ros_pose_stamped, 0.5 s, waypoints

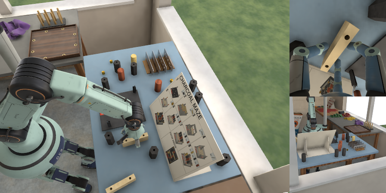R 449 99 47, -1 -1 -100, -46 89 0, 49, tips 0 -33 146, 28 16 146, -28 16 146. Base. Camera 540 -223 932, -8 54 -84, 99 16 1
pose: {position: {x: 0.4486, y: 0.0987, z: 0.0470}, orientation: {x: 0.238, y: -0.971, z: 0.001, w: 0.007}}
gripper: {position: 0.0492}
thumb: {thumb_x: 0.0000, thumb_y: -0.0327, thumb_z: 0.1465}
index: {index_x: 0.0281, index_y: 0.0162, index_z: 0.1465}
middle: {middle_x: -0.0283, middle_y: 0.0162, middle_z: 0.1464}
base: {forward: 0.0000, left: 0.0000, turn_left: 0.000}

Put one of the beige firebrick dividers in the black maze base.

pose: {position: {x: 0.4484, y: 0.0986, z: 0.0413}, orientation: {x: 0.238, y: -0.971, z: 0.002, w: 0.006}}
gripper: {position: 0.0211}
thumb: {thumb_x: 0.0000, thumb_y: -0.0181, thumb_z: 0.1440}
index: {index_x: 0.0141, index_y: 0.0082, index_z: 0.1433}
middle: {middle_x: -0.0146, middle_y: 0.0081, middle_z: 0.1432}
